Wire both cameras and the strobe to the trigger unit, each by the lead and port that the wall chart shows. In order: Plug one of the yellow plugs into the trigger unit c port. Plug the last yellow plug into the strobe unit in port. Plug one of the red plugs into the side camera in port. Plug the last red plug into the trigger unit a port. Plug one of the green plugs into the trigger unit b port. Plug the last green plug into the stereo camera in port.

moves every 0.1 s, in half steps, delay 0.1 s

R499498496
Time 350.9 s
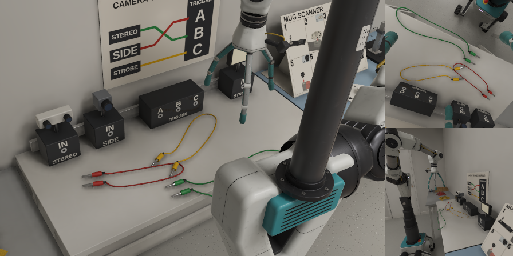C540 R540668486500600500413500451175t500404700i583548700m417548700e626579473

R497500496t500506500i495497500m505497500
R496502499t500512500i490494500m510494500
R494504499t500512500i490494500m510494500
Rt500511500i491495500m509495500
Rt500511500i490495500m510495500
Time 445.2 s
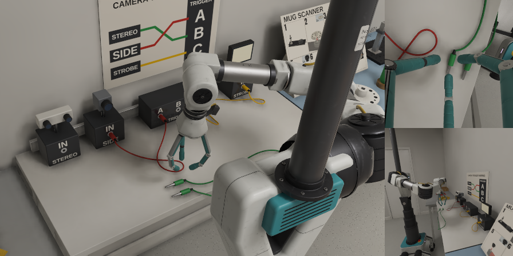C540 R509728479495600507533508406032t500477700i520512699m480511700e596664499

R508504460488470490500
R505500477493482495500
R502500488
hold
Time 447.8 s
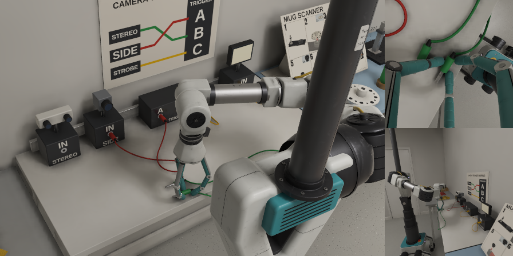C540 R511743470500600500549500413019t500485701i514509700m487509700e595670497

Rt500521491i477485489m525484488
Rt500533485i463478479m538477478
Rt500536483i465477478m535476478
Ri467477479
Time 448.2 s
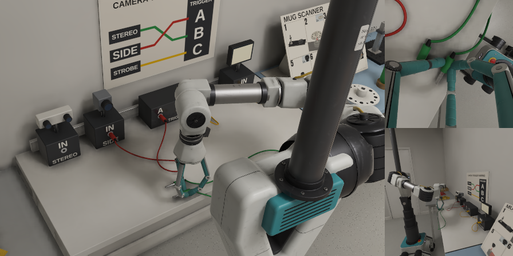C540 R511743470500600500549500413006t500487699i505507696m497507696e595670496

hold
hold
R502500500494500513500t500529488i474480485m526479485
R506500501486500528500t500525490i478483488m521482488
R513502504478500540500t500522492i482485491m517484491
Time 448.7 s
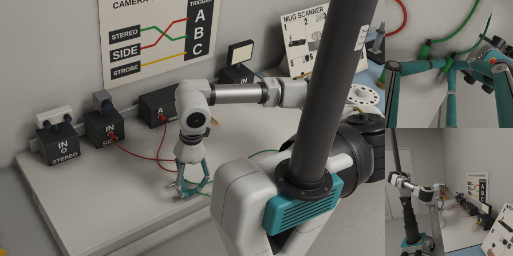C540 R510743470499600499549500413006t500488698i505507696m498508696e596670496

R515504504476500544500t500519493i484486492m515485492
R513506506474500544500t500518494i486488493m513486493
R513508504474500544500t500517494i488488494m512487494
R511508504474500544500i489489495m511488494
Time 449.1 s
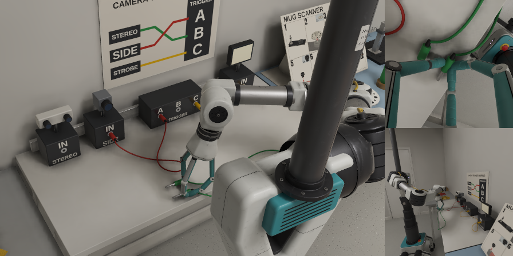C540 R511743470477596487549500413007t500487699i505508696m497508697e615672492

R511510504477502546500t500516494i490489495
R511512504477502546500t500516495m510489495
R511512504476502544500t500515495i491490496
R507512505482502531500
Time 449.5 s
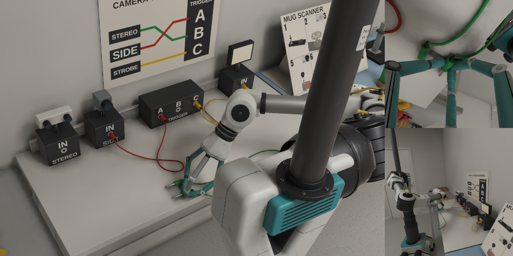C540 R511744470452583472549500413008t500487699i505508696m496508697e635674482

R505508503
R500500500m510489495
R500488498500500502500
R500472498
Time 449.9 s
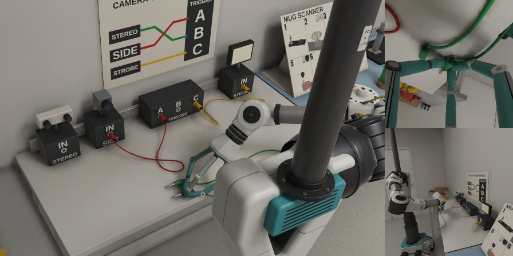C540 R511744470443576468549499413008t500487699i504508696m496508697e638675479

R500456498
R499460496t500510497i497493498m504492497
hold
hold
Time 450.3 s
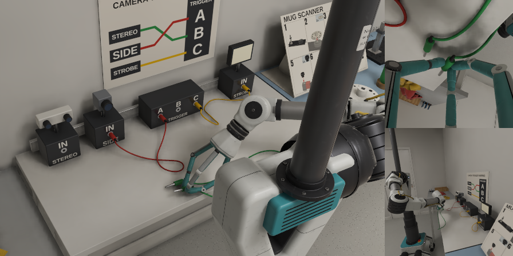C540 R511739471443576468549500413008t500487699i505508697m496508697e639673479

Rt500511497
hold
hold
R498498498
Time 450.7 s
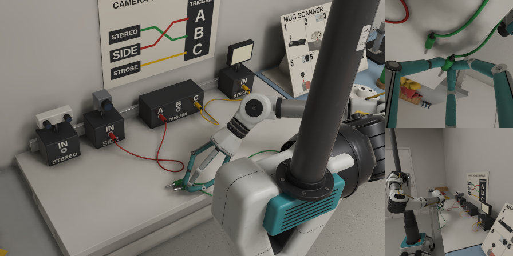C540 R511738470443576468549500413008t500486699i506508697m496508697e640672480

R498496500500502498500t500512496i495493497m505492497
R496492517499510494500t500513496i494492497m506491497
R497484535498522486500i493492497
R495476563497538478500
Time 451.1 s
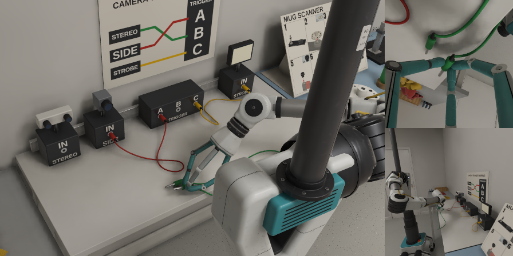C540 R511737472443577469546499411008t500486699i505508697m496508697e639672480

R494470584496554470500
R492464608497570468500t500514496i492492496m508490496
R492462625497580466500t500516495i490491495m510489495e461462538
R494464636500590470500t500517494i488489494m512487494
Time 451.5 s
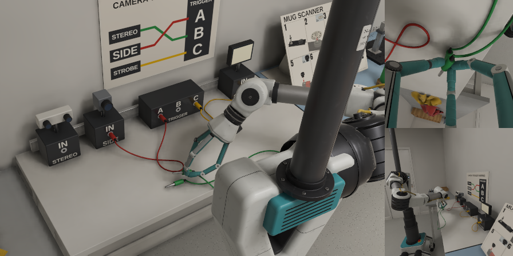C540 R511734485448583481523492403008t500487699i505508697m496508697e636669484

R497472642502594473500t500518493i488488493m513487492
R504484645505596479500
R508496644508596485500m513487493
R508506636509592491500
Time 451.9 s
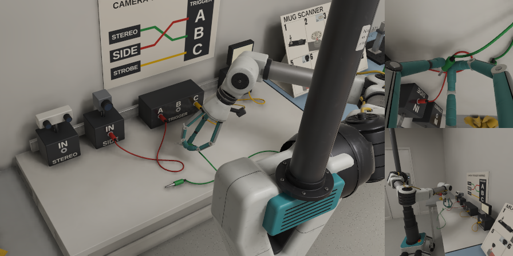C540 R511730509458591505471492405008t500487699i505508697m496508697e628664490

R503512625512586496500
R491514604512574500500
R482512582512560502500
R476508558511544504500
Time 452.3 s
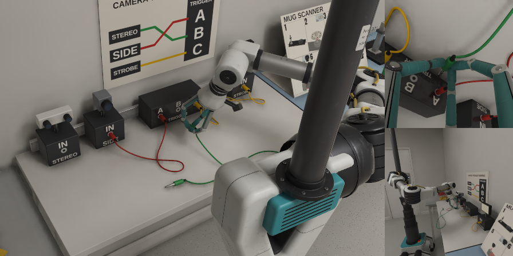C540 R513732532470591527430498429008t500487699i505508697m496508697e621664493

R477504538509532503500e465506509
R483502521e479500507
R489500508504510501500
R496498501
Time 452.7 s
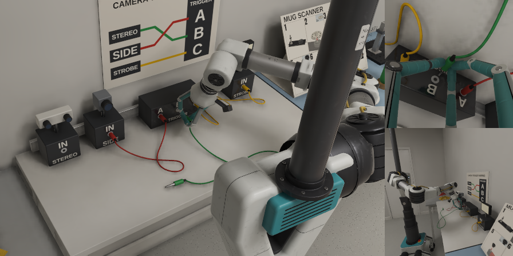C540 R509734541475589537416499445008t500487699i505508697m496508697e614666495

hold
Rt500517494i488489494m512486493
hold
R498498500502498500500
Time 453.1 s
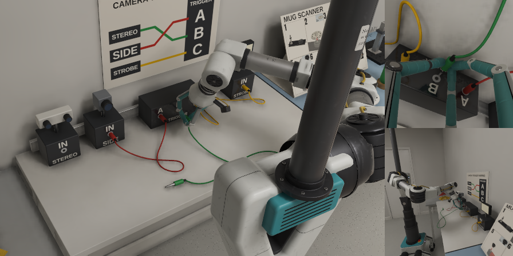C540 R509734542475589538415499447008t500487699i505508697m496508697e614665495

R497500507504496501500
R494500513505494503500
R492500515
R490498514502498502500
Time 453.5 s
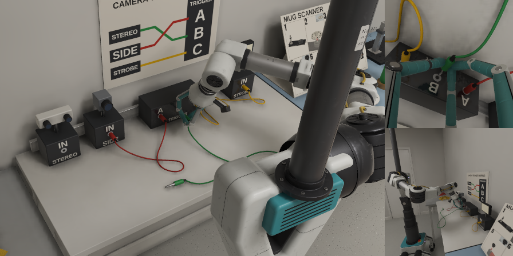C540 R508734543474588539416500445008t500487699i505508697m496508697e614666495

R488498512
R489496510
hold
hold
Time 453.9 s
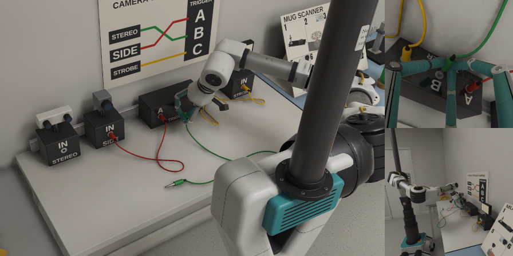C540 R507734546473588540417499445008t500487699i505508697m496508697e613666495

hold
hold
R496498501
R495498505
R491498509
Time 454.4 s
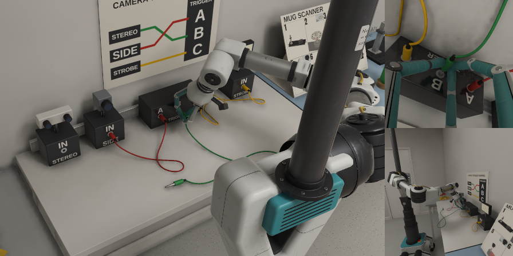C540 R506734546473588540417499445008t500487699i505508697m496508697e612666495

R489498510
R491496509i487490494
hold
hold
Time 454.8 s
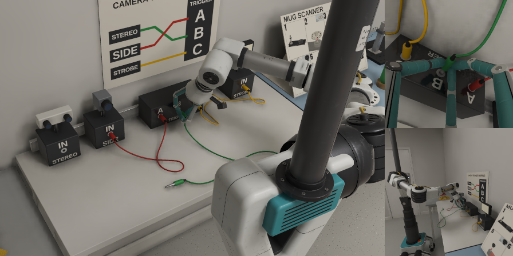C540 R506734547473588539417499445008t500487699i505508697m497508697e611666495

hold
hold
hold
R498502498504500501500t500514495i491492496m507487496
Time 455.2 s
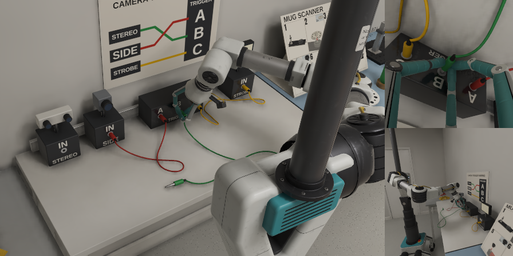C540 R505734548473588540417499445008t500487699i505508697m496508697e611666495

R498506498507500505500t500512496i493494497m504489497
R500510498511500508500t500510497i495495498m502490498
R502510498514500510500t500510497i497496498m501491498
R502510498518500509500t500509498i498496499m500492499
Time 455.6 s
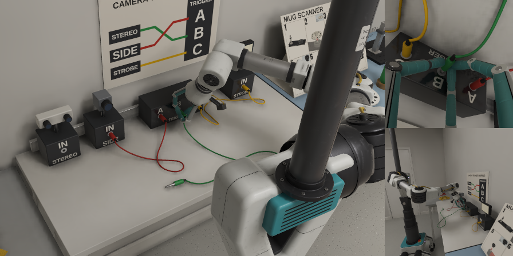C540 R505734548471586542417499445008t500487699i505508697m496508697e612667495

R500510498518500511500t500508498i499496499m500492499
R500508498518500511500i499497500
R500506498516500510500i500497500m499493500
R500502500511500506500t500508498
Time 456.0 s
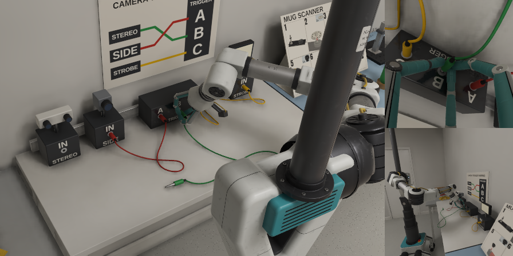C540 R505735548466580550417499445009t500486699i506509697m495508697e616669493

Rt500507498
R498500500
Rm499493499
Rm499494499
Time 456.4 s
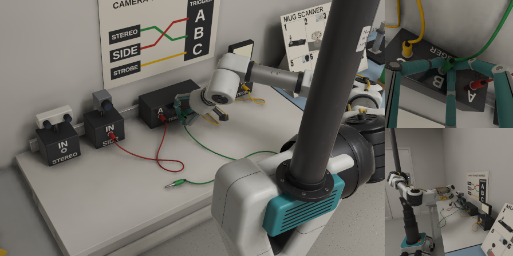C540 R505735548464576554417499445010t500486699i506509698m495508698e618669492

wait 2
Rt500515495i489492495m509488495
Rt500526489i475484487m523480487
R495500507t500536483i465478478m534474478
R490500512
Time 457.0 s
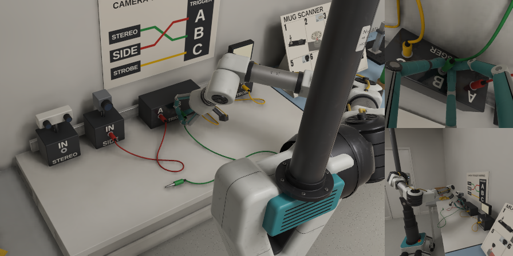C540 R505735548464576554417500445008t500488699i504509697m496508697e618669492

R486498516i466477478m533473478
R483498521m531473479
R480498525m531473480
R478500528t500533485i467475479m532474480
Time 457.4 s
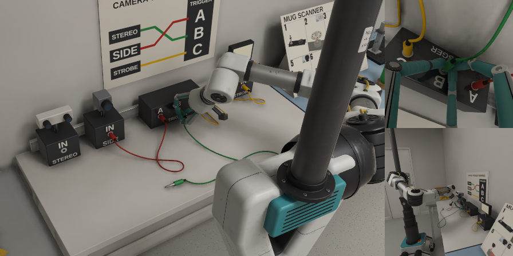C540 R505735549464577553417500445007t500489698i505509697m498509696e617670492

R480500525
hold
R490500512
Ri465476478m530475480
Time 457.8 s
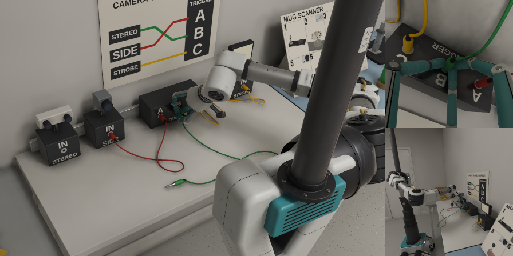C540 R503735551464576554417500445007t500488698i506508697m500508696e615670493

hold
hold
R493500505
R498500498e506494499
R501500494e510494499
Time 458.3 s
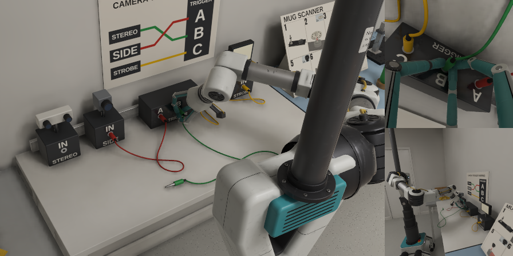C540 R503735551464576554417500445007t500488698i506508697m500508696e615670493

R503500491e512494498
R502500490
Rm531475479
R501500492i466475478
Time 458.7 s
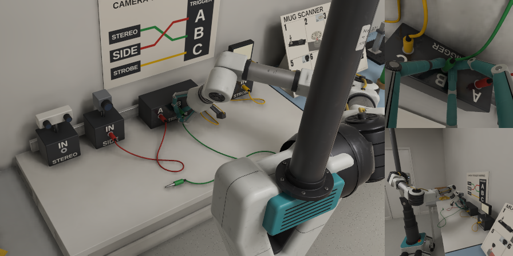C540 R503735551464576554417500445007t500488698i505508697m498508696e616669493

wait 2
R499500494
R497500496t500526489i474481485m525481485
Rt500509497i491493496m509493496
Rt500499500i501500500m499500500
Rt500499500i501501500m499501500
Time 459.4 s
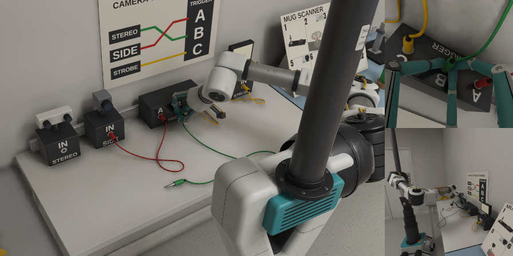C540 R503735551464576554417500445008t500488698i506508698m498508696e616669493

Rt500499500i501501500m499501500
Rt500499500i501501500m498501500
hold
Rt500499500
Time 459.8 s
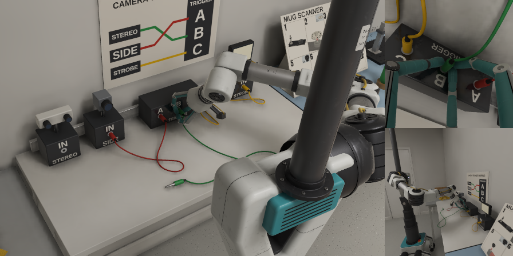C540 R503735551464576554417499445013t500484698i509510698m496510696e616669493

Rt500498499i501501499m497501500
R503496493t500494501i507502501m488503502
R506492487t500495501i509502501m483503503
R515486476i508501501m481503503
R521476464500498498500t500499500i506500501m482502503
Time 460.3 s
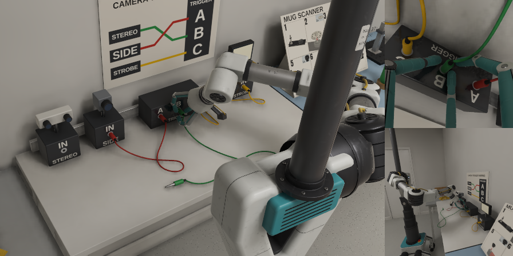C540 R504735550464576554417500445025t500479699i515512699m488511697e617669492

R531458451494492489500i504499501m485501503
R539442437491482477500i504499501m496500501
R534432416486466462500m506499500
R525436397484448450500m508499499e491444520
